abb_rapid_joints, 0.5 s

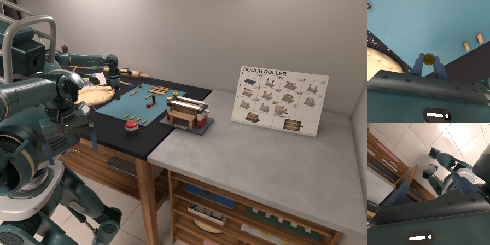R joints 152 40 -105 140 -37 76 -36, 199 -120 1133, 0 -1 -100, -84 -54 1, 110. L joints 75 130 -82 115 -83 82 -3, 159 576 984, 0 1 -100, 20 -98 -1, 25. Torso joints 403. Base. Camera 510 -673 1573, 2 85 -52, 100 -2 0
T_ROB_R: MoveAbsJ [152.4,39.9,-104.5,139.8,-37.4,76.5,-35.9], vmax, fine, tool0;
T_ROB_R: g_MoveTo 110.0;
T_ROB_L: MoveAbsJ [74.8,129.6,-82.0,114.9,-83.2,82.4,-2.7], vmax, fine, tool0;
T_ROB_L: g_MoveTo 25.0;
Set_torso [403.0];
Set_base [0.0,0.0,0.0];

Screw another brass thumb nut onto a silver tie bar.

T_ROB_L: MoveAbsJ [69.0,130.0,-57.8,109.2,-72.3,100.0,-3.9], vmax, fine, tool0;
T_ROB_L: g_MoveTo 0.3;
Set_base [0.0,-0.1,0.0];
